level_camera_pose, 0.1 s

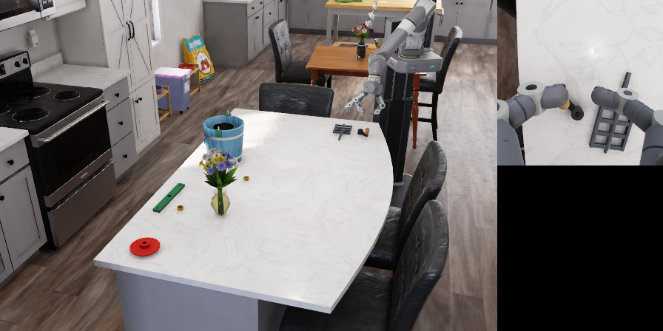R 630 1071 2682, -15 94 -30, -99 -13 9, 24, tips 0 -25 158, 30 124 157, 0 22 160, -30 125 157. Base. Camera 1234, -1 46 89, 100 1 0
R657768921485594470401487509024t500500500i500500500m500500500r500500500 B500500500

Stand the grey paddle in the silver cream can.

R646774922489597478401492515024
